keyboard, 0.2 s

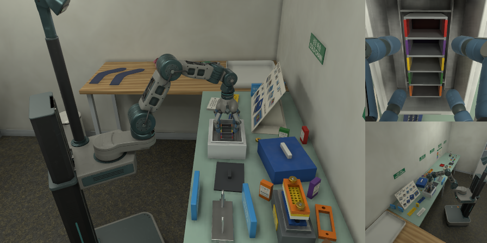R 181 819 1300, 0 100 -1, -63 1 78, 94, tips 0 -57 157, 57 0 158, 0 56 157, -56 0 157. Base. Camera 1789, -3 52 86, 100 5 0

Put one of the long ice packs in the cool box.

> a12 r14 s13 j1
